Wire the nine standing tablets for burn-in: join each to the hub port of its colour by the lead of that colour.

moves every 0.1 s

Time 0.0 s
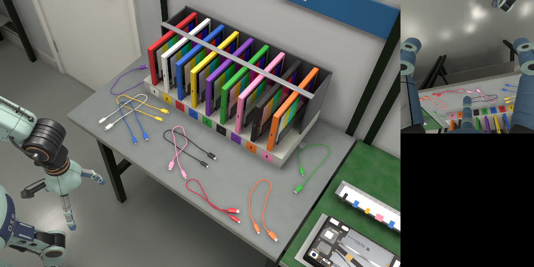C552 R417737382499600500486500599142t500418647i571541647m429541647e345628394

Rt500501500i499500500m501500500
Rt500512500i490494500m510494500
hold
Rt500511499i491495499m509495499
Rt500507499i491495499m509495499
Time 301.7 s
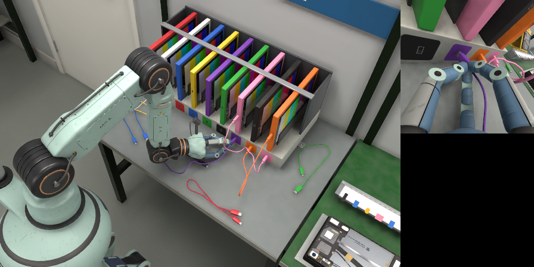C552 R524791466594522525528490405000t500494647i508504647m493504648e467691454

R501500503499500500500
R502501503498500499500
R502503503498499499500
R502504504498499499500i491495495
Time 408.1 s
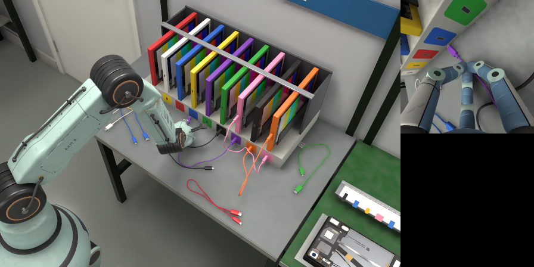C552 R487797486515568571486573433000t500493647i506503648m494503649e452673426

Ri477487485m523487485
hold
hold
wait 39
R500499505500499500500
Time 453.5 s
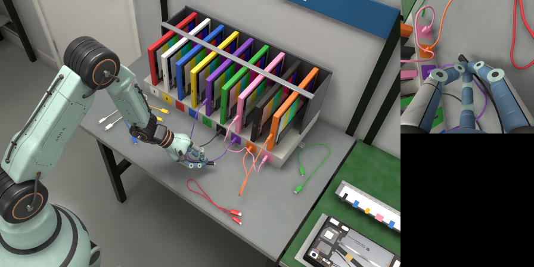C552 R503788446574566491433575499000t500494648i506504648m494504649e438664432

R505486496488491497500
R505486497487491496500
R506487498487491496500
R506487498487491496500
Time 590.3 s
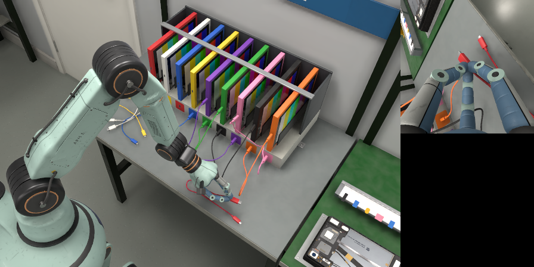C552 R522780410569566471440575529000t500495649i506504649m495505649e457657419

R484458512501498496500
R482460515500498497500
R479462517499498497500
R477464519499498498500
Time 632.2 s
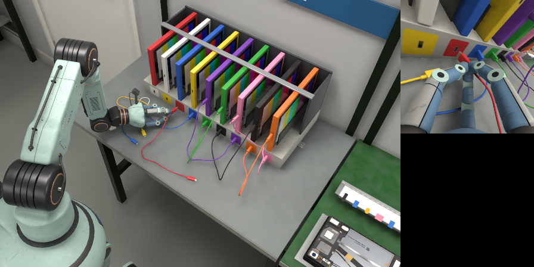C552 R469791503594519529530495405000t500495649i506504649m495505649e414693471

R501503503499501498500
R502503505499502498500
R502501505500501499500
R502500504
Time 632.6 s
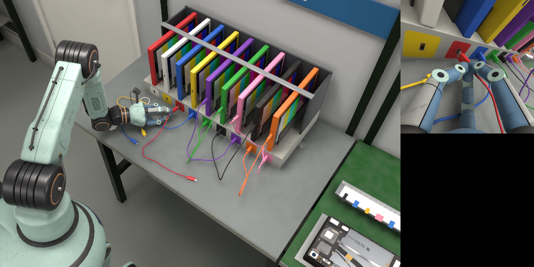C552 R470792505595517527529494404000t500495649i506504649m495505649e414696471

R502500502
R502500502
R502500502
R501500502
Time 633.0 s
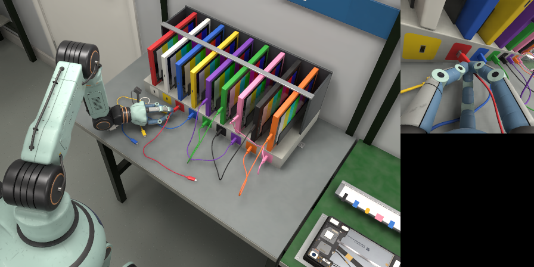C552 R471792506595517527529494404000t500495649i506504649m495505649e414696471

hold
R501500501
R503499501
R503498501
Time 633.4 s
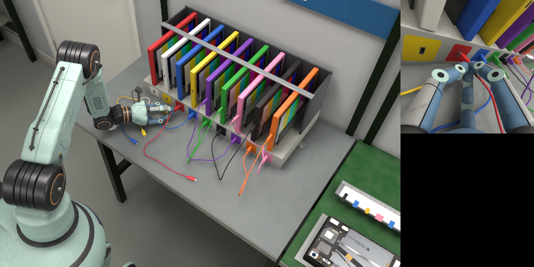C552 R472792506595517527529494404000t500495649i506504649m495505649e415696471

R502498501
R501500502499500499500
R502502503498500499500
R502503504497499499500
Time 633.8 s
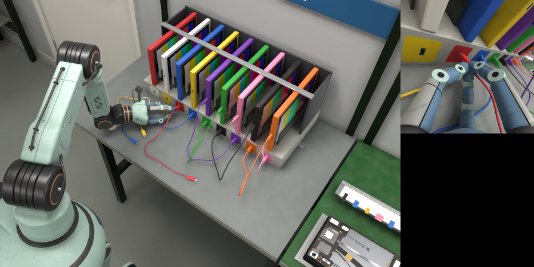C552 R472792507595517527529492405000t500495648i506505649m495505649e415696471

R503503504497499500500
R503503504497499500500t500511494i487491492m512490492
R504503505498499499500t500510495i488492493m511491493
R505504506498499499500
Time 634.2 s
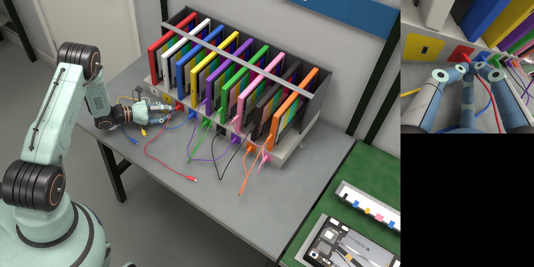C552 R472792507595516527529488405000t500496648i506506649m495506649e415697471

R505503506
R505502505
hold
hold
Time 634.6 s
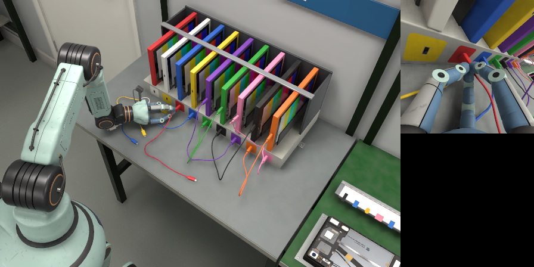C552 R472793508595516527529487405000t500496648i506507649m494506650e415698472

hold
R504501504
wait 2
R503501502
R502501501
R501501500
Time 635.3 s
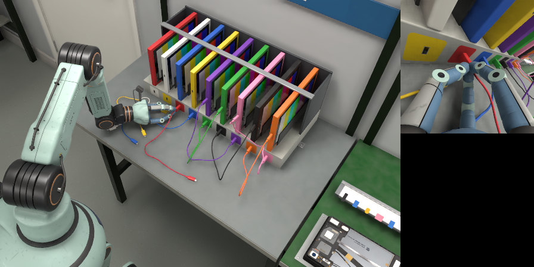C552 R473793508595517527529487405000t500496648i506506649m494506650e415698472

R499501499
R499501498
R498501497
hold
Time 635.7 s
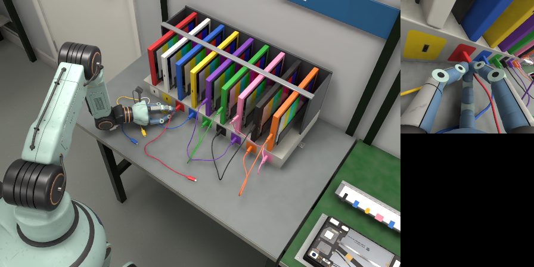C552 R472793507595517528530487405000t500495649i506505649m494504649e415698472

R499500498
Rt500511494i488491492m513491492
Rt500512494i487491492m514491491
Rt500513493i485490491m515490490
Rt500514492i485490490m516490489
Ri485490490
hold
R499499499t500510494i488492492m512492491
R498498499t500499497i499498496m502498495
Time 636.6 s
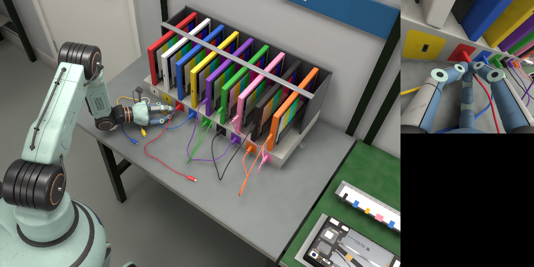C552 R472793507595517528530487406000t500494648i505504648m494504649e415697471

R496497499t500487500i508503498m492504498
R494496500t500487499i511505498m490506498
R489495501t500491499i509505500m491507499
R485494502t500497499m493506500
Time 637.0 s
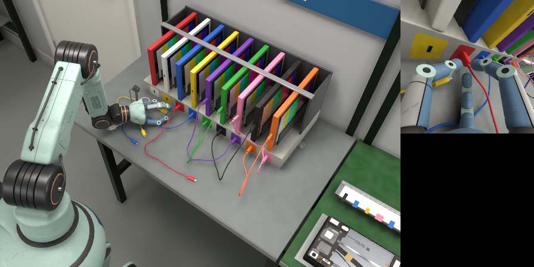C552 R469791508595517528530487406019t500482647i515508646m485509646e413696471

R481489502m498502500
R478483500
R484485499m501499500
R493493500
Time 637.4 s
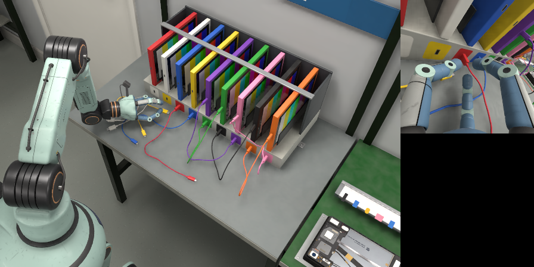C552 R461785507595517528530487406021t500482647i516509646m484510646e407691471

hold
hold
R498496501503502502500t500503500i498499500m501499500
R496491501506505503500t500505500i496498500m504498500
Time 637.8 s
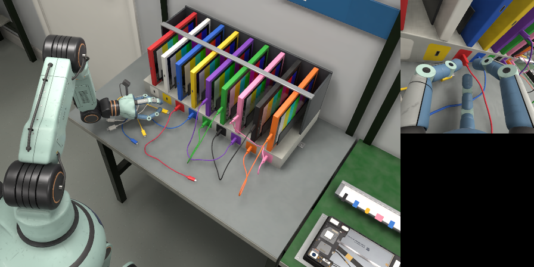C552 R461784508595518526528490405019t500483647i515508647m484509646e407690470

R495487502510507504500t500505500
R495487503513509505500t500505500i495498500m504498500
R496488503514510505500i496498500m504498500
R496492502514511505500t500503499i496498499m503498499
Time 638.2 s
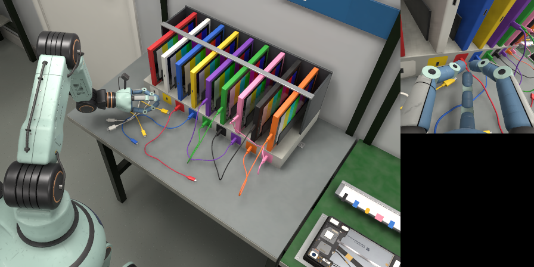C552 R459779509596520517515510402008t500489647i510506647m489507646e404685469

R497496501515511505500t500506497i493496496m507495496
R498498502515511504500t500501500i500499500m501499500
R499499502515510504500t500499501i501501501
R499500501515510504500
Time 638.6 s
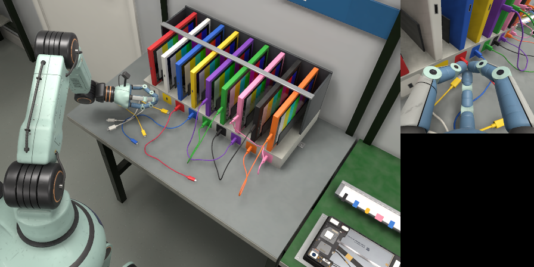C552 R458778509597524506498533406004t500490646i509505646m491505646e403684469

R498501501514511504500i501501501
R498502501514511504500t500499500
R499503501515511504500
R500503501514511504500
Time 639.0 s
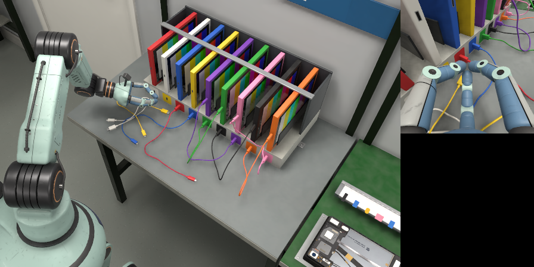C552 R457780509595530496480552417006t500489647i509506647m491505646e403685469

R499503501514511504500
R499503501514511504500
R499504502514511504500
R499504502514511504500
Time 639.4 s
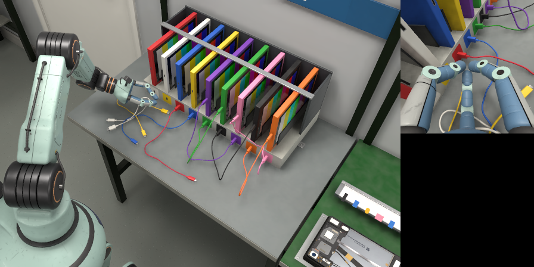C552 R457781509592537487464566435006t500489647i509506647m491505646e404686469

R499503502514511504500
R499503502514511504500
R499503502514512504500
R499503503514512504500
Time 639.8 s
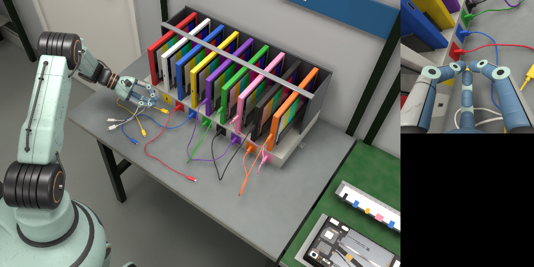C552 R456783510587546480450576457006t500489647i509506647m491505646e405686469

R499503503514512504500
R500503502514512503500
R500503502514512503500
R500502503513512503500
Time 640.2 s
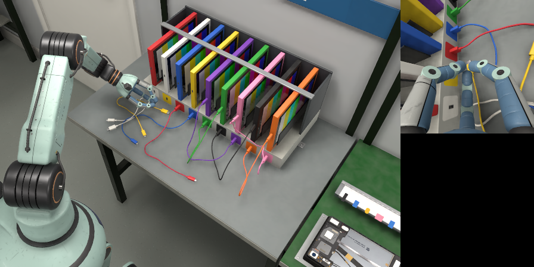C552 R456785511580555476441579484006t500489647i509506647m491505646e407685469

R500502505513512504500
R501502506514512504500
R503502508514512504500
R505502510514511504500
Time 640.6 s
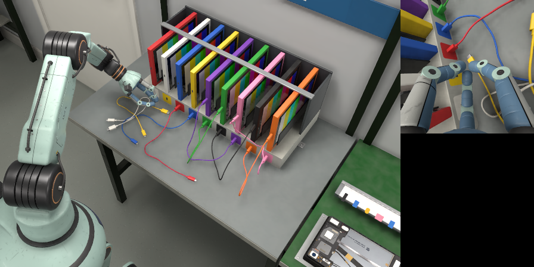C552 R456786514572564474436576511006t500489647i509506647m491505646e409685468

R505502510511509503500
R505503508507506502500
R503512504504503501500
R502520501
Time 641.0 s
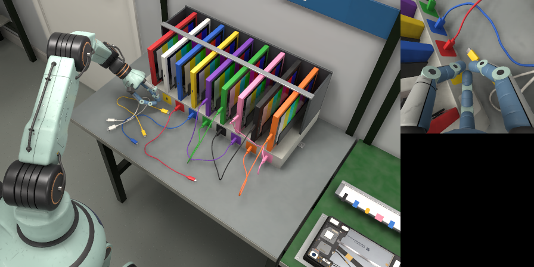C552 R458790517568568475436573524006t500489647i509506647m491505646e411687469

R501520499
R500513500
R500507500
R500502500
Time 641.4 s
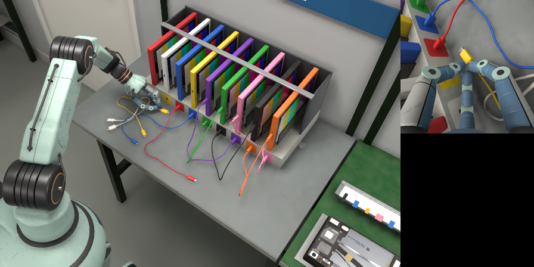C552 R458795516569568475436573524006t500489647i509506647m491505646e412691470

hold
hold
R501500499
R502502498
R504503498500501500500
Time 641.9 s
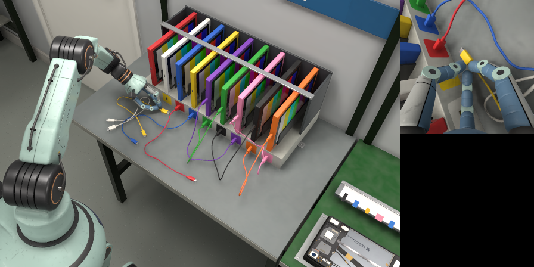C552 R459795516569568475436573524006t500489647i509506647m491505646e412691470

R504503498500502500500
R504503498
R503504498
R501504499
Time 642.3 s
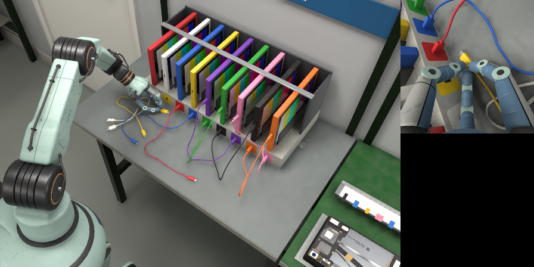C552 R460796515568568474436573525006t500489647i509506647m491505646e413692470

R500503500
R500502500
R500502500
R500503500
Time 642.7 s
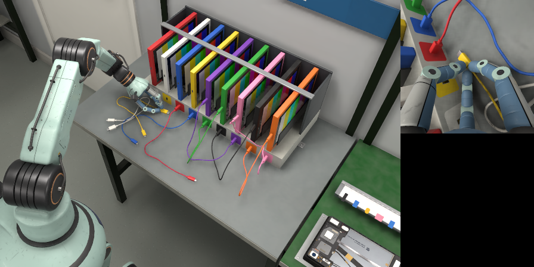C552 R460797515568568474436573525006t500489647i509506647m491505646e413693471

R500503500
R500502500
R501503500
R501503500
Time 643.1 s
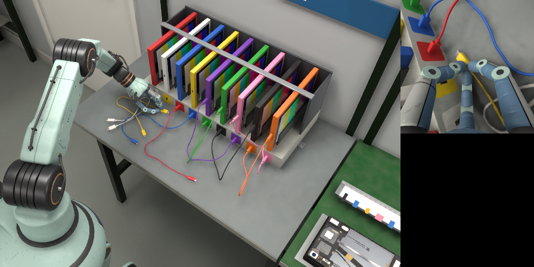C552 R460798515568568474436573525005t500489647i509504646m491504646e413694471

R500500500m500501501
Ri501503501m500502501
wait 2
Ri501503501m499502501
hold
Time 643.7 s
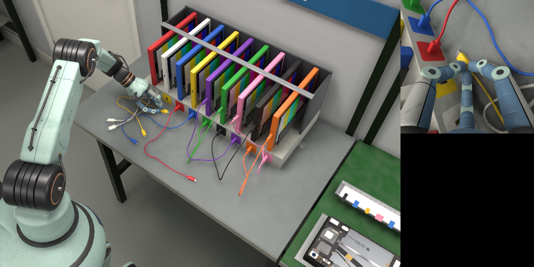C552 R460798515568568474436573525005t500489647i509504646m491505646e413694471

Rt500505500i496499501m504499501
Ri496499500m504498500
R501501500t500505500i495498500m505498500
Rt500506499i494497499m506497499
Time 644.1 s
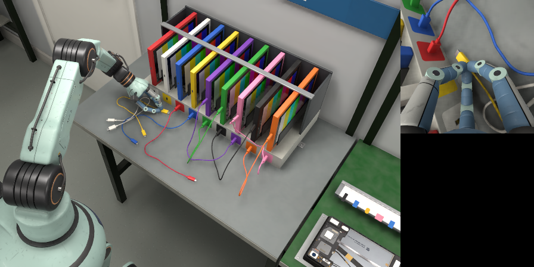C552 R460798515568568474436573525000t500492648i507503648m493503648e413694471

Rt500507499i494497499m506497499
R501502499t500507499i493497499m507497499
Rt500506497i493497496m507497496
R501503500t500511494i488494493m512494493
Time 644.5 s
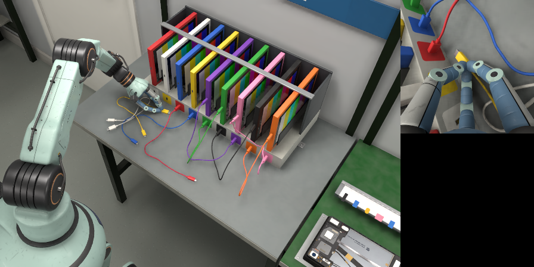C552 R460798515568568474436573525000t500492649i507502649m493502649e413693471

Rt500515492i483492490m517492490
Ri483492490m517492490
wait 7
R501500499
R501497499
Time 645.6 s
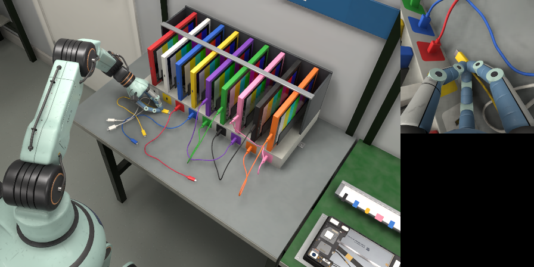C552 R460798515568568474436573525000t500493649i506502648m494503648e413693471

R501492500
R500487500
R500483500
R500482500
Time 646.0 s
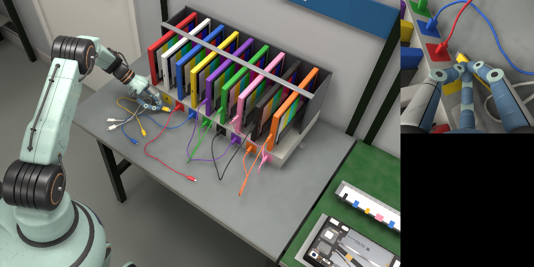C552 R460793515568568474436573525000t500494648i506503649m494503649e413690470

R500488500
hold
hold
hold
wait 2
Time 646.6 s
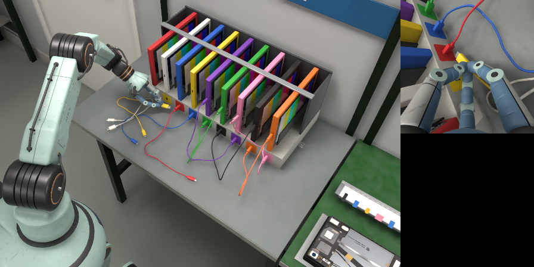C552 R460790515568568474436573525000t500494648i506503649m494503649e413687469

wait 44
R500496500
R499493500499500500500
R498494498497497500500
R496497495493494499500
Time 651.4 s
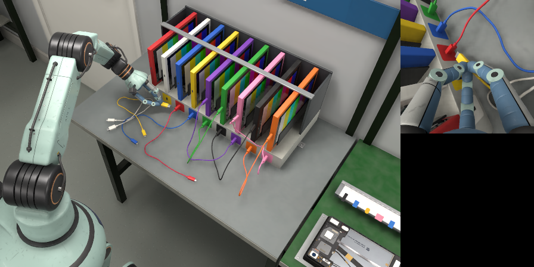C552 R460788515569568474436573522000t500494648i506503649m494503649e413686468

R495498494490492498500
R494499494488490497500
R495498494487488497500
R496497494487489497500
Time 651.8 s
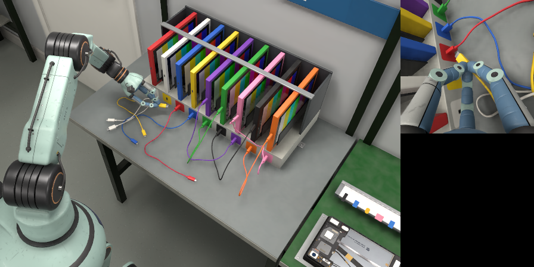C552 R458787512575561473437578500000t500494648i506503649m494503649e410686469

R497497496487489497500
R497497497487488497500
R498496497487488497500
R498496497487489496500
